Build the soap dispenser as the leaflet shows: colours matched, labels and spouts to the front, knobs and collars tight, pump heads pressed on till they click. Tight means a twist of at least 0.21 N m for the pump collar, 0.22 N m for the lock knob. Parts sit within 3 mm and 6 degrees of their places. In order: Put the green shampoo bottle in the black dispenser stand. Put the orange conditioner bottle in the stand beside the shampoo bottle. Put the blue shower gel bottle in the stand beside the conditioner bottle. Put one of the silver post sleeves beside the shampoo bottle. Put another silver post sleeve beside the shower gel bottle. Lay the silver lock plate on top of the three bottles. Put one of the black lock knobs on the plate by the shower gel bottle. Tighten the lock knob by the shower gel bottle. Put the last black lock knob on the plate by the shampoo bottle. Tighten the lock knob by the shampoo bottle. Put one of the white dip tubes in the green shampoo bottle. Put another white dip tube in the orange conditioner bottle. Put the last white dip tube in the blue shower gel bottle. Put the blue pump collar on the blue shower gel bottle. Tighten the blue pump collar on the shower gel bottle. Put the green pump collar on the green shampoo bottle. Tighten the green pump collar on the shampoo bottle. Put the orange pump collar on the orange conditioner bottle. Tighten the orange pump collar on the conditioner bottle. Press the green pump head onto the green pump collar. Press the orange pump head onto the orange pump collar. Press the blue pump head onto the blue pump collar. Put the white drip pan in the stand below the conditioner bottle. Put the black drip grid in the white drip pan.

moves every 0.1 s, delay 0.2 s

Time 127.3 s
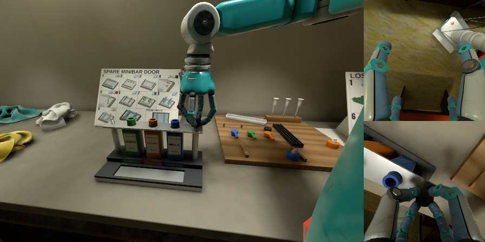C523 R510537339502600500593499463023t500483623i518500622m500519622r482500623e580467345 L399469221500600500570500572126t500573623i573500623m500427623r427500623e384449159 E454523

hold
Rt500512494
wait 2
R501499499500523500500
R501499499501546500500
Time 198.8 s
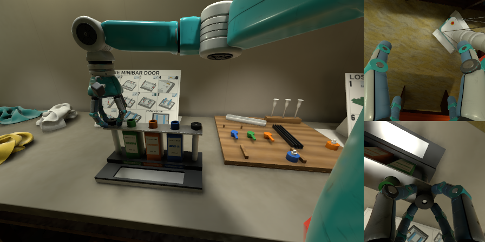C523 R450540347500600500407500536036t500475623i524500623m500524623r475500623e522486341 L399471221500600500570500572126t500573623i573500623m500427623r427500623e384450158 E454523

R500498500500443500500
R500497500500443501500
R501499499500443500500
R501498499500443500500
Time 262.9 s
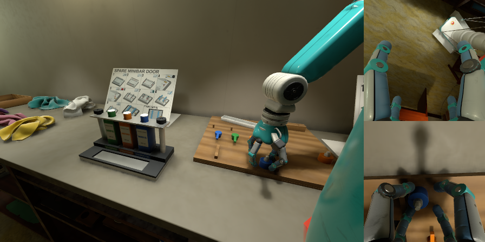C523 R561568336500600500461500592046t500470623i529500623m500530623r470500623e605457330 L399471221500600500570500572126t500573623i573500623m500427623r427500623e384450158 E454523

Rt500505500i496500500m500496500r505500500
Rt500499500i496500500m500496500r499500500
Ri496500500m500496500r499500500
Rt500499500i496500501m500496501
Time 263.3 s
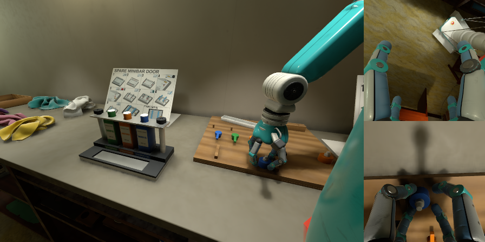C523 R561568336500600500461500592038t500474623i525500623m500526623r473500623e605457330 L399471221500600500570500572126t500573623i573500623m500427623r427500623e384450158 E454523

Ri496500500m500496500
Ri495500500m500495500
Ri494500500m500495500
Ri495500500m500495500
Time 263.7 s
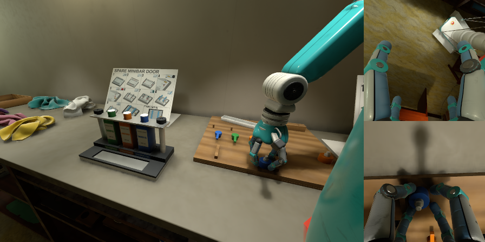C523 R561568336500600500461500592035t500473623i521500623m500521623r472500623e605457330 L399471221500600500570500572126t500573623i573500623m500427623r427500623e384450158 E454523

Ri495500500m500495500
Ri494500500m500495500
Ri494500500m500495500
Ri498500500m500494500
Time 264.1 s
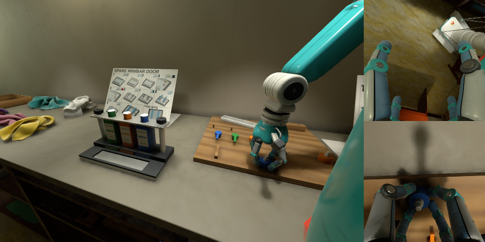C523 R561568336500600500461500592030t500473623i515500624m500516623r472500623e605457330 L399471221500600500570500572126t500573623i573500623m500427623r427500623e384450158 E454523

Rt500503499i495500498m500496498r504500499
Rt500509497i488500493m500490494r512500496
Rt500514495i482500489m500484490r519500492
Rt500514494i482500488m500483489r521500491
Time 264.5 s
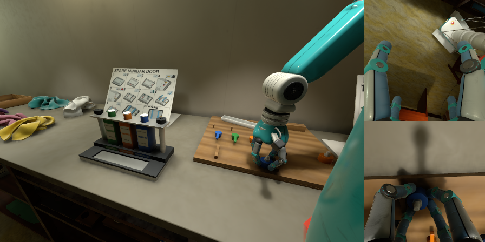C523 R561568336500600500461500592026t500473623i512500624m500512624r472500623e605457330 L399471221500600500570500572126t500573623i573500623m500427623r427500623e384450158 E454523

R495494500500495500500i483500490m500484490
R487486501500487500500m500485491
R477480502500479500500i485500491
R469478503500472500500
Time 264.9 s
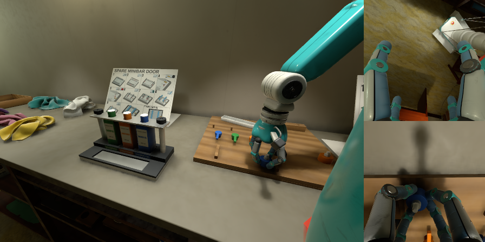C523 R560567336500600500458500591022t500475623i509500622m500510621r474500623e605457330 L399471221500600500570500572126t500573623i573500623m500427623r427500623e384450158 E454523

R464477503500467499500e484499512
R463477504500466499500e481497514
R463476504500466500500
R464477503500466500500i485499491m499486492r521499491
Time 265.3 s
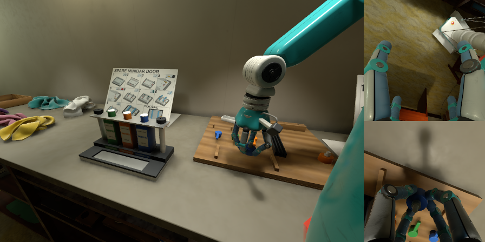C523 R545557338500600500422500562022t500475622i509500622m500510622r474500623e601456333 L399471221500600500570500572126t500573623i573500623m500427623r427500623e384450158 E454523

R464477503500466500500
R464477503500466500500
R464477504500466500500
R463477504500466500500
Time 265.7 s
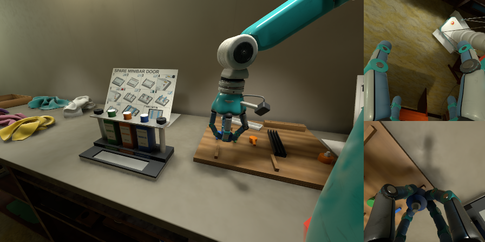C523 R531549339500600500402500522022t500475622i509500622m500510622r474500623e591456338 L399471221500600500570500572126t500573623i573500623m500427623r427500623e384450158 E454523

R463478503500466500500
R463478503500466500500e470494509
R463478503500466500500i485499492m499486493r521499491e468492507
R463479503500466500500i485499492m499486493r521499491
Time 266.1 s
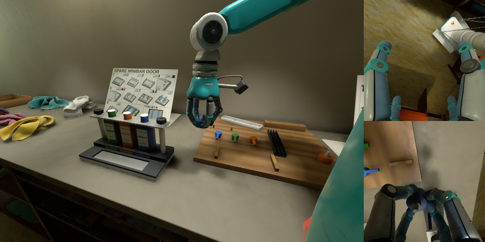C523 R513539341500600500407500464022t500475622i509500622m500510622r474500623e580455343 L399471221500600500570500572126t500573623i573500623m500427623r427500623e384450158 E454523

R463481503501466500500t500513494i485499492m499486492r521499491
R462481503501465501500i485499491m499486492r521499491
R461483503500465500500i485499491m498486492r521499491
R460485504500466500500i485499491m498486492r521499491
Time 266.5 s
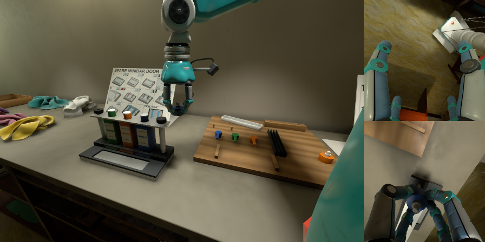C523 R496531343500600500437500423022t500475622i510500622m500510622r474500623e566452346 L399470221500600500570500572126t500573623i573500623m500427623r427500623e384450158 E454523

R460490504500466500500i485499492m498486492r521499491
R460497504500466500500i485499492m498486492r521499491e462505499
R467507503500469501500i485499492m498486492r521498491e466507498
R480516501501473501500i485498491m498486492r521498491e478511499
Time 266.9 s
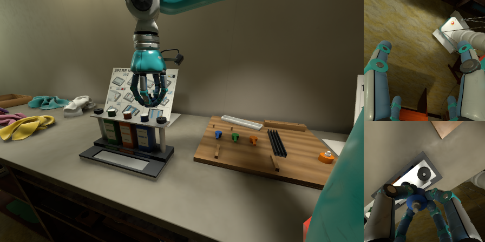C523 R478526345500600500484500401022t500475622i510500622m500510622r474500623e550453347 L399471221500600500570500572126t500573623i573500623m500427623r427500623e384450158 E454523

R492517500501481500500i485498491m498486492r521498491
R498507500i485498491m498486492r521498491
R500500500500498501500i485498491m498486492r521498490
Ri485498491m498486492r521498490
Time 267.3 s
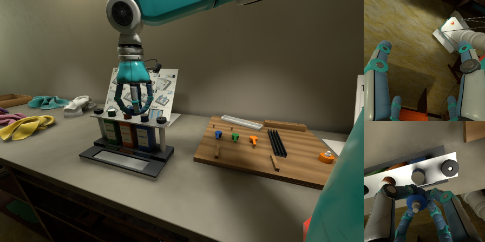C523 R470532346500600500518500402022t500475622i509500622m500510622r474500623e540457347 L399471221500600500570500572126t500573623i573500623m500427623r427500623e384450158 E454523

Ri486498491m498486492r521498490
R502498500i485498491m498487492r521498491
R503498502i486498491m498487492r521498491
R504498504i486498492m498487492r521498491
